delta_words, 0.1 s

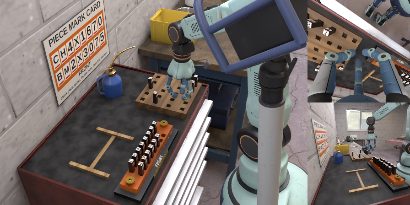R 78 817 1039, -1 100 -2, -39 -2 -92, 20, tips 0 -18 146, 16 9 147, -16 9 147. Base. Camera 933, -1 64 77, 100 2 0

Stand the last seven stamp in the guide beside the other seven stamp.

R right 22 down 1 away 48 tipaway 1 tipright 1 close 1t500501500i500500500m500500500
